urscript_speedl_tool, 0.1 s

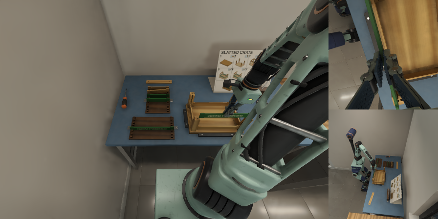R 317 507 366, -8 100 -1, 0 1 100, 5. Base. Head 0 53. Camera 689, 0 79 61, 100 0 0

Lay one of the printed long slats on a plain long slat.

speedl(in_tool([-0.002, 0.001, 0.027, 0.00, 0.00, 0.00]), a=5)
rq_move(255)
set_base([0.000, 0.000, 0.00])
set_head([0.00, 0.00])
